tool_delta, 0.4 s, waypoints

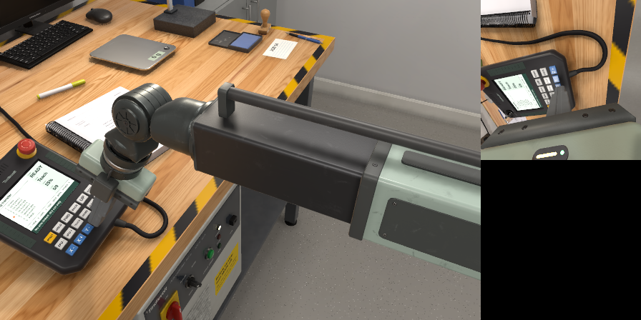R -250 567 522, -45 89 7, 83 45 -32, 0. Camera 1514, 0 64 76, 100 0 0

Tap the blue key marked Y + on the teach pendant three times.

R502499510491502500500
